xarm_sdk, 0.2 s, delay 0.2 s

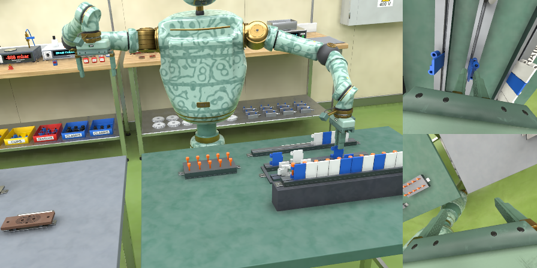R 382 -370 1240, 0 0 -100, 0 -100 0, 110. L 397 533 925, 0 0 -100, -98 -19 0, 16. Camera 1748 113 1590, -91 -7 -41, -6 100 -6
right.set_servo_cartesian([382.5, -369.6, 1239.5, -179.9, 0.1, -0.1])
right.set_gripper_position(850)
left.set_servo_cartesian([397.3, 533.3, 924.9, 179.8, -0.1, -79.0])
left.set_gripper_position(121)

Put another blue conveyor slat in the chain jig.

right.set_servo_cartesian([382.5, -369.5, 1239.6, -179.9, 0.1, -0.2])
left.set_servo_cartesian([396.9, 533.0, 925.3, 180.0, 0.3, -79.0])
left.set_gripper_position(0)
